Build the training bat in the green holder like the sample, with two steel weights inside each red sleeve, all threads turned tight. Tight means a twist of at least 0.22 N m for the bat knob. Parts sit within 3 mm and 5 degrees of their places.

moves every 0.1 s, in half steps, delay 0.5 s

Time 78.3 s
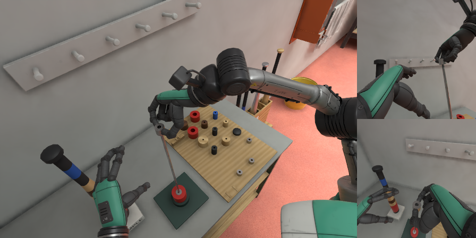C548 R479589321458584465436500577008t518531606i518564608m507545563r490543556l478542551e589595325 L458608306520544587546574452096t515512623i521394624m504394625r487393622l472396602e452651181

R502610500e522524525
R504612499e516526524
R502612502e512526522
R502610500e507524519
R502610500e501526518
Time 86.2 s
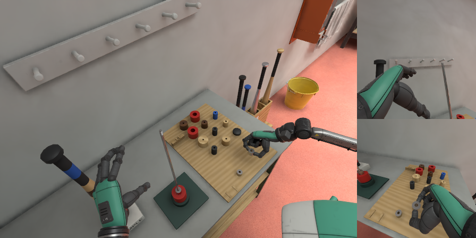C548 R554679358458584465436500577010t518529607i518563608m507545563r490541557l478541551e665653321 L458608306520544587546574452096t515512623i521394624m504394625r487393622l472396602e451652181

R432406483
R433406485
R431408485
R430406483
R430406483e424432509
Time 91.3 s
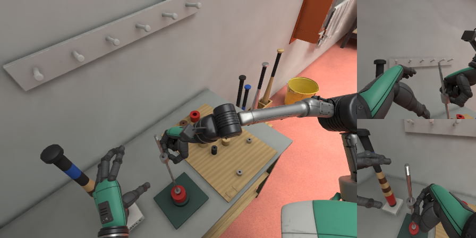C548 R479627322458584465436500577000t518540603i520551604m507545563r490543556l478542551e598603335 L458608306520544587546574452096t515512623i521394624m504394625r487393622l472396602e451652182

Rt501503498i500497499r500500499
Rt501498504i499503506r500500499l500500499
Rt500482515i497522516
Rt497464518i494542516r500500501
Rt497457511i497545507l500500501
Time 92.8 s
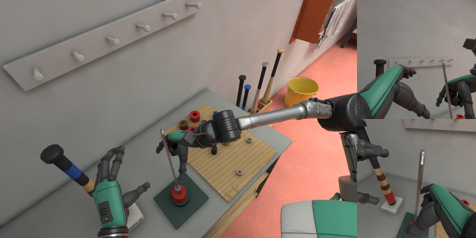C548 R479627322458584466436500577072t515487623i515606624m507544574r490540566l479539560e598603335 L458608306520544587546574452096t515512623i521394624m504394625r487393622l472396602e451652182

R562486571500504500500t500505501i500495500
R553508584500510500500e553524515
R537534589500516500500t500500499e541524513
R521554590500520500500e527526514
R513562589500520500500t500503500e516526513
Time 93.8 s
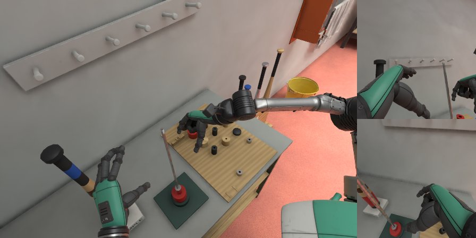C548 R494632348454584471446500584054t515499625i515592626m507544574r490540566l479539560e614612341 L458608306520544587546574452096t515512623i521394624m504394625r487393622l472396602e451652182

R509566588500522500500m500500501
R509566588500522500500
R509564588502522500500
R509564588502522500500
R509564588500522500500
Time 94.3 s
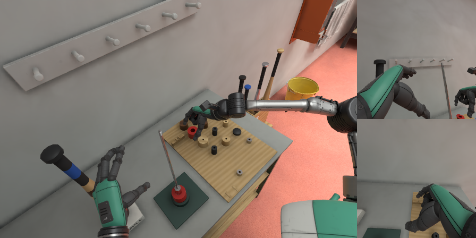C548 R496649372449584479463500593051t515501625i515591626m506544574r490540566l478540559e614618344 L458608306520544587546574452096t515512623i521394624m504394625r487393622l472396602e451652182

R509566588500522500500
R509564590500522502500
R509562590500520502500
R509560592500518500500
R508556594502512500500
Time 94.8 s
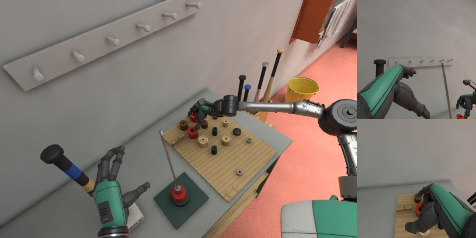C548 R498666395447584489481500598052t515501624i515593626m506544574r490540566l479539560e609624347 L458608306520544587546574452096t515512623i521394624m504394625r487393622l472396602e451652182

R507552592502510500500
R507540578
R504526558
R502512534
R500506514
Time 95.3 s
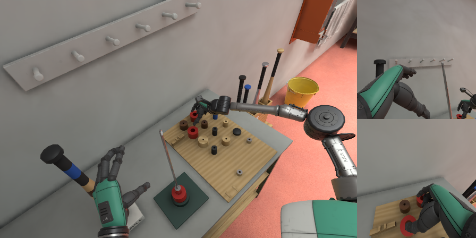C548 R501682418446584498497501600052t515501624i515593626m506544574r490540566l479539560e598634349 L458608306520544587546574452096t515512623i521394624m504394625r487393622l472396602e451652182

R501500504
hold
hold
hold
hold
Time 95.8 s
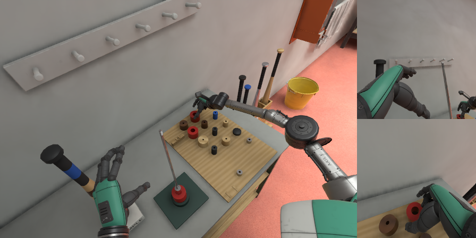C548 R502690434446584500500500600052t515501624i515593626m506544574r490540566l479539560e589642349 L458608306520544587546574452096t515512623i521394624m504394625r487393622l472396602e451652182

hold
R502514498t500504500i500499499
R503528495t500506500i500497499
R505534495t500506500i500496500
R503528495t500505500i500493500
R502522498t500505500
R500516498t500505500i500495500
R500508500t500504500i500495500
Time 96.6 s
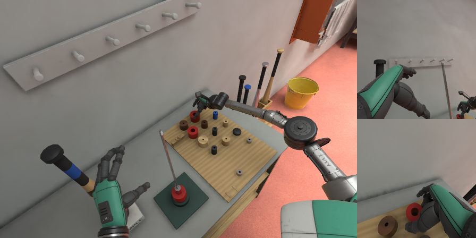C548 R502692434446584500500500600050t515503624i515591625m506544574r490540566l479539560e589643349 L458608306521544587546574452096t515512623i521394624m504394625r487393622l472396602e451652182

Rt500504500i500495500
Rt500503500i499500500
Rt500499500
Rt500505500i500493500m500500499r500500499l500500499
Rt501512499i502486499m500500497r500500497l500500497
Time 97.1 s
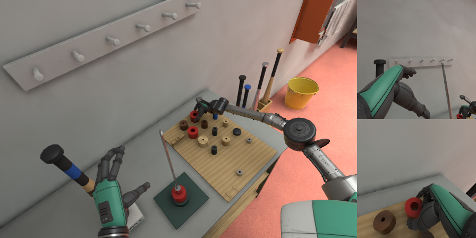C548 R503698433446584500500500600037t515511624i515583625m506544574r490540566l479539560e589645349 L458608306520544587546574452096t515512623i521394624m504394625r487393622l472396602e451652182

Rt501517498i502482498
Rm500500497r500500497l501500497
Rt501518497i501482497m500500497r500500497
Rm500500497r500500497l500500498
Rm501500497r500500497l500500498
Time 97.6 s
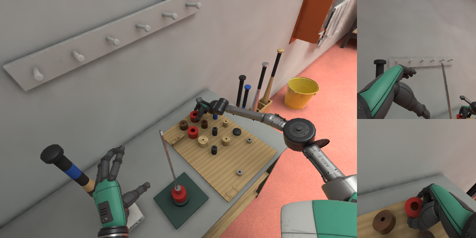C548 R503699433446584500500500600034t515513624i515580625m506544574r490540566l479540559e589645349 L458608306521544587546574452096t515512623i521394624m504394625r487393622l472396602e451652182

hold
R500486498m500500497r500501497l500501498
R500464498
R499434496m500500497l500501498e508464499
R498410488500498500500r500501499e513450496
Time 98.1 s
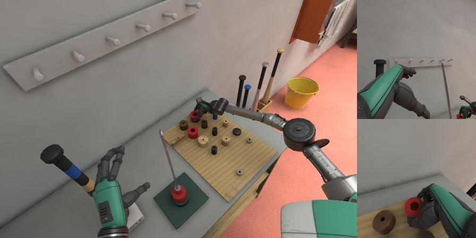C548 R503699433446584500500500600032t515514624i515579625m506544569r490540561l479540555e589645349 L458608306521544587546574452096t515512623i521394624m504394625r487393622l472396602e451652182

R493394473500494500500
R491394459500490500500m500501499r500501499l500501499
R489400445500486500500
R487408435500484500500
R486412429500484500500r499501499
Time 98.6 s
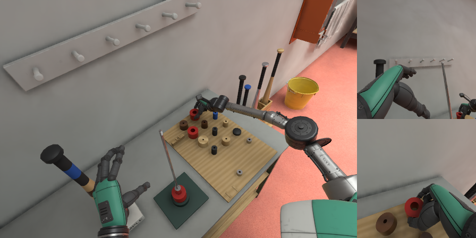C548 R502690433446584501501500600032t515514624i515579625m506544564r490541557l478541552e591639349 L458608306521544587546574452096t515512623i521394624m504394625r487393622l472396602e451652182

R484414428498484500500
R484412428498482500500
R484414428500482500500
R484414428500482500500
R484414428500484500500
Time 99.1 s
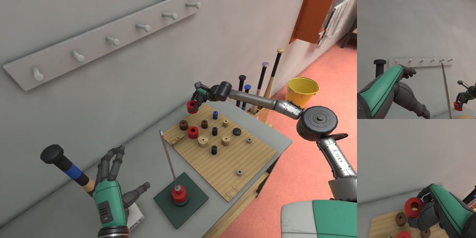C548 R500665420446584495490499600033t515514624i515579625m507545563r490542556l478542551e599627347 L458608306521544587546574452096t515512623i521394624m504394625r487393622l472396602e451652182

R484414428500484498500e497462482
R484416426500484498500
R484416426500482500500
R484416428498482500500
R484414430498482500500
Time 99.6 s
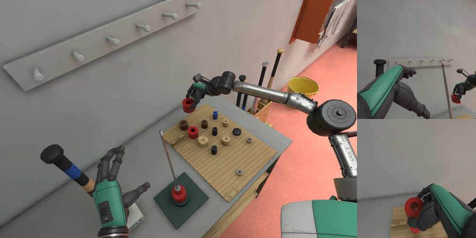C548 R495643401447584487476500597033t515514624i515579625m507545563r490542556l478542551e602619345 L458608306521544587546574452096t515512623i521394624m504394625r487393622l472396602e451652182

R484414428500484500500
R484414428500484500500
R484414428500484500500
R484416428500482500500
R484416428500484500500e464464464
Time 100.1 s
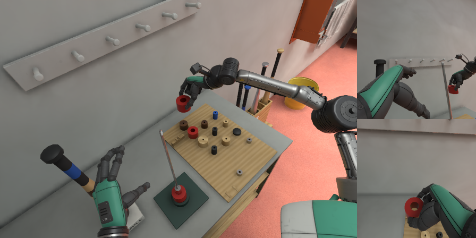C548 R491621382450584479462500592033t515514624i515579625m507545563r490542556l478542551e600611340 L458608306521544587546574452096t515512623i521394624m504394625r487393622l472396602e451652182

R482416428500484500500e458462456
R481416424500484500500
R482424418500484500500
R483438410500488500500
R486452403500490500500
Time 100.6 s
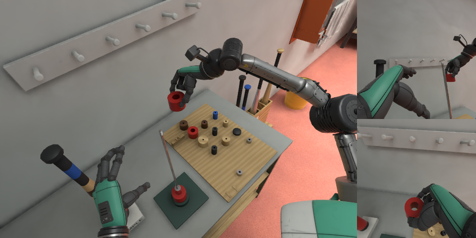C548 R487600363453584472449500586033t515514624i515579625m507545563r490542556l478542551e592603333 L458608306520544587546574452096t515512623i521394624m504394625r487393622l472396602e451652182

R487466397500494500500
R488480407500496500500
R491492424
R496498452
R498500478
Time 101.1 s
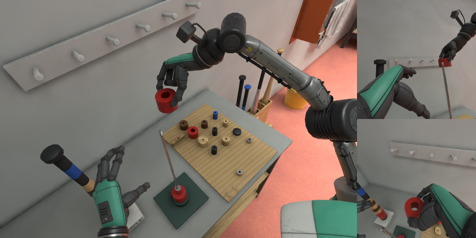C548 R482581342457584466438500579033t515514624i515579625m507545563r490542556l478542551e582595322 L458608306520544587546574452096t515512623i521394624m504394625r487393622l472396602e451652182

R501500494
hold
R500498500
hold
hold
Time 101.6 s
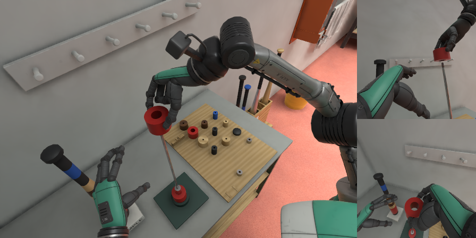C548 R480578322458584466436500577033t515514624i515579625m507545563r490542556l478542551e582592318 L458608306521544587546574452096t515512623i521394624m504394625r487393622l472396602e451652182

hold
R502522500
R502548500
R502578502
R502596502e550522544
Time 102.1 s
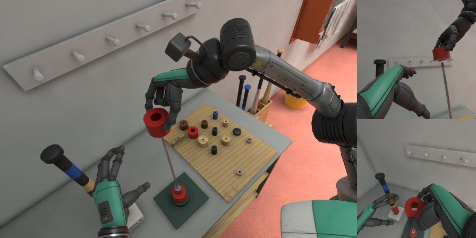C548 R480578322458584465436500577033t515514624i515579625m507545563r490542556l478542551e582592317 L458608306520544587546574452096t515512623i521394624m504394625r487393622l472396602e451652182

R502608500e548524543
R502610500e541526538
R502610500e532528533
R502612500e527528530
R502610500e523528527
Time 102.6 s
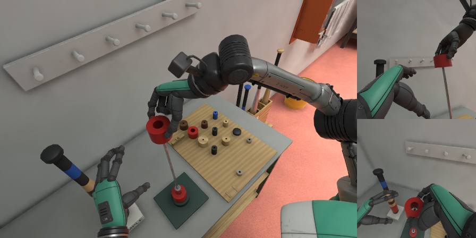C548 R480589322458584465436500577033t515514624i515579625m507545563r490542556l478542551e590595325 L458608306521544587546574452096t515512623i521394624m504394625r487393622l472396602e451652182

R500610500e518526523
R502610500e512526522
R502608500498500500500e510526521
R502608500500500502500e505524517
R502610500e501524516
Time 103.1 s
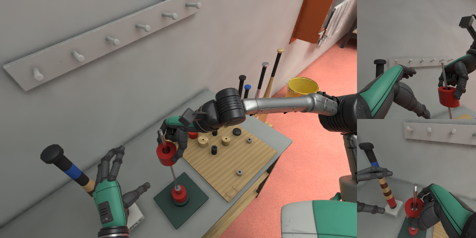C548 R480618323458584465436500577033t515514624i515579625m507545563r490542556l478542551e598602334 L458608306521544587546574452096t515512623i521394624m504394625r487393622l472396602e451652182

R504608497505500505500e498520512
R507606493510500509500
R509586490510500509500
R507564491510500509500
R503538495
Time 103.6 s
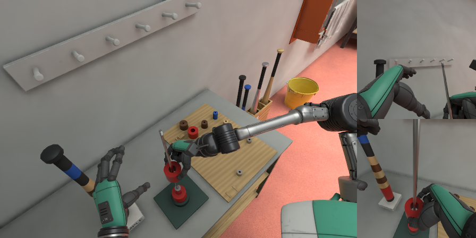C548 R480646323458584466436499577033t515514624i515579625m507545563r490542556l478542551e600608339 L458608306520544587546574452096t515512623i521394624m504394625r487393622l472396602e451652182

R502520498
R498506502
R497504505
R495502507
R495502507
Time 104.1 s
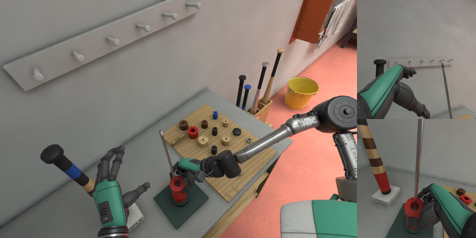C548 R481669322453583472437490577032t515515624i515579625m507545563r490542556l478542551e599614342 L458608306520544587546574452096t515512623i521394624m504394625r487393622l472396602e451652182

R495504505498500498500
R497506505495500497500
R498510502493500493500
R500508502490500491500e493492495
R500504500493500493500
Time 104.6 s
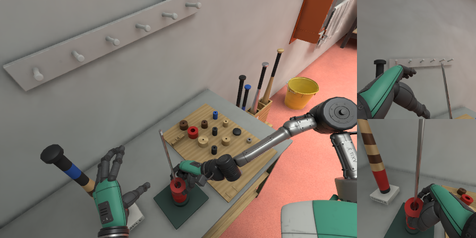C548 R480671323452583472437490577033t515514624i515579625m507545563r490542556l478542551e598614342 L459608306520544587546574452096t515512623i521394624m504394625r487393622l472396602e451652182

hold
hold
hold
R502520500498500498500
R502538500
